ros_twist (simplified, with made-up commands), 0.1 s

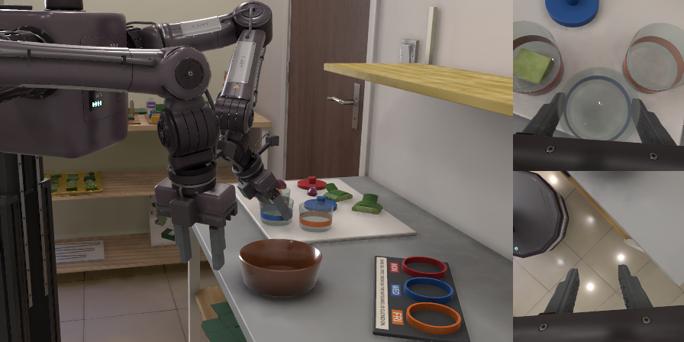R 439 -273 134, 3 19 -98, 99 -17 -1, 46. L 435 248 46, 40 41 -82, 71 -70 0, 78. Base. Camera 732 -1066 490, -25 94 -25, 96 26 2

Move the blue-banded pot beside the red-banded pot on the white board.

right_twist: {linear: {x: 0.000, y: 0.000, z: 0.000}, angular: {x: 0.00, y: 0.00, z: 0.00}}
right_gripper: {position: 0.046}
left_twist: {linear: {x: 0.001, y: -0.001, z: -0.005}, angular: {x: 0.00, y: 0.00, z: 0.00}}
left_gripper: {position: 0.098}
cmd_vel: {linear: {x: 0.000, y: 0.000}, angular: {z: 0.00}}
